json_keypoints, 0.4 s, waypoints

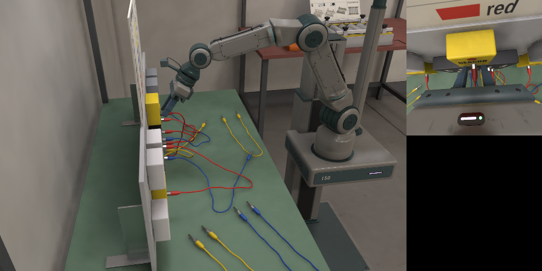R 86 -653 258, 1 -57 -82, -100 -1 -1, 32. Base. Camera 1192 -649 821, -85 10 -52, 13 99 -2
{"arm": {"points": [85.1, -585.1, 356.9, 112.2, -652.7, 258.1, 60.3, -653.0, 257.7]}, "base": [0.0, 0.0, 0.000]}

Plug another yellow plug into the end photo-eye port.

{"arm": {"points": [58.0, -547.6, 383.3, 61.5, -619.1, 283.6, 12.4, -602.3, 283.3]}}
